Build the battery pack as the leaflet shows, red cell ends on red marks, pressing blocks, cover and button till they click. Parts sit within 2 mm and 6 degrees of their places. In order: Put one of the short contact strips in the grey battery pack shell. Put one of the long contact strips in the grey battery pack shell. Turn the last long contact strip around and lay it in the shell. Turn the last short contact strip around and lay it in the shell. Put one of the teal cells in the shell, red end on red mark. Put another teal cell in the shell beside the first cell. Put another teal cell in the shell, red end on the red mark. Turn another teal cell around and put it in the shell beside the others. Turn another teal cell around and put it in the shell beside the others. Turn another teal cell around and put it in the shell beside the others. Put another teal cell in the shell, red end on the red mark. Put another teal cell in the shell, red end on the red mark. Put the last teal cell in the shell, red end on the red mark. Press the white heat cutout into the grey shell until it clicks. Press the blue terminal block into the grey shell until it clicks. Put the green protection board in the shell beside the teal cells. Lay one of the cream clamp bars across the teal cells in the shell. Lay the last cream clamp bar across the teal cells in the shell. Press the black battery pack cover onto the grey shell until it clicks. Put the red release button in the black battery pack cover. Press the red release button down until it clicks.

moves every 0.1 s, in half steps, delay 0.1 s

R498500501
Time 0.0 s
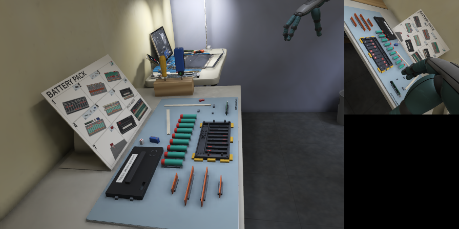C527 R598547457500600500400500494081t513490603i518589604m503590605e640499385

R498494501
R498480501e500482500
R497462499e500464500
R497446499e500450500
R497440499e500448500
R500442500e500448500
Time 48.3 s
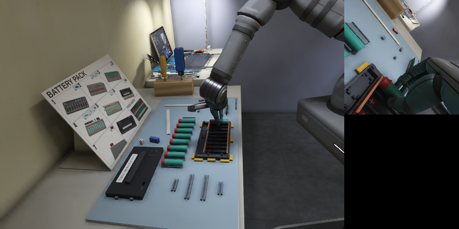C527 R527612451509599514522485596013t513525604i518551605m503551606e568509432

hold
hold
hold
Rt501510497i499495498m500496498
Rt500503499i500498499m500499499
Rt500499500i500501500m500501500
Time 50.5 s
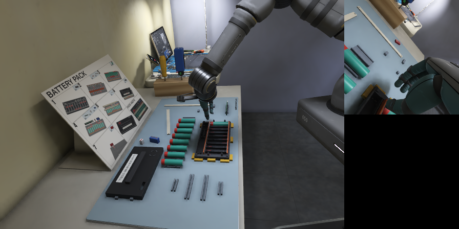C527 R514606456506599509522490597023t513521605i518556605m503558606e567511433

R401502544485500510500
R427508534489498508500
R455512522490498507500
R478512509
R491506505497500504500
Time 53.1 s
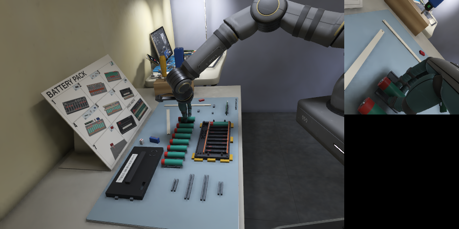C527 R500610462500600501522499598013t513526604i517552605m504552605e563522436

R558462460511498492500
R571478451514500488500
R577494445518500486500
R581500443518500486500
R581504443519500485500
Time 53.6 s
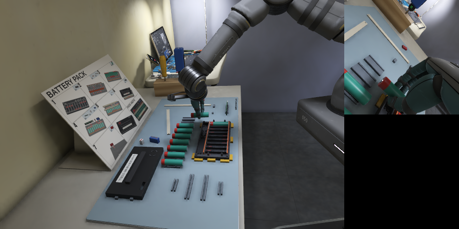C527 R514606453508599511520487597013t513526604i517552605m504552605e567511432

R578508447518500486500
R558516460516500487500
R535520477510500490500
R515516490506500494500
hold
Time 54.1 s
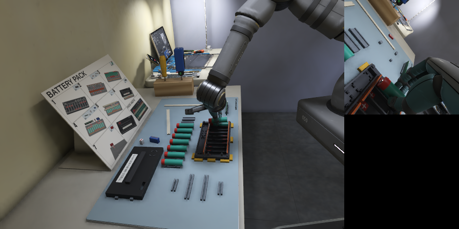C527 R526608445515596522519476595013t513526604i517552605m504552605e565510428

hold
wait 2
R500502500502502499500
R500508500501504497500
R498510501501506497500
R495508503
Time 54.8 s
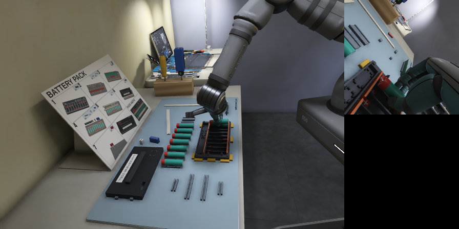C527 R526610445517596522520475595013t513526604i517552605m504552605e564512427

R494506501499502503500
R496506500501500506500
R500508500501500511500
R504510498502500512500
R506508499502500512500
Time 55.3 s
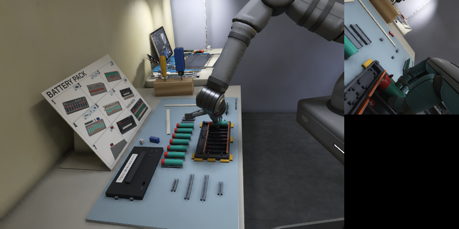C527 R526612445512597523522475594013t513526604i517552605m504552605e563512427

R504506500503500510500
R504504500502500508500
hold
hold
hold
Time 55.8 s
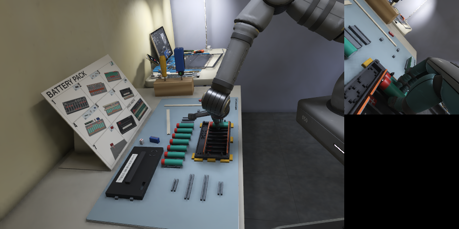C527 R526613445507597524523475594013t513526604i517552605m504552605e564512427

Rt502510497i500494498m500497499
Rt501503500i500498500m500499500
Rt500499500i500501500m500501500
Ri500502500m500502500
Rt500499500i500503500m500502500
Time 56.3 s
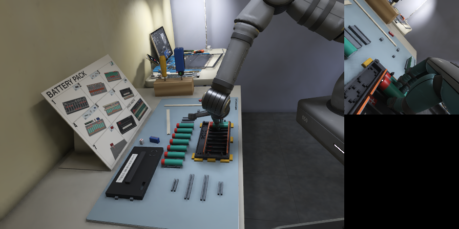C527 R526613445507597524524475594016t513524605i517552605m504553605e564512427

Rt500498500i500503500m500503500
Ri500504500m500503500
Ri500504500
Ri500505500
Ri500505501
Rm500501500
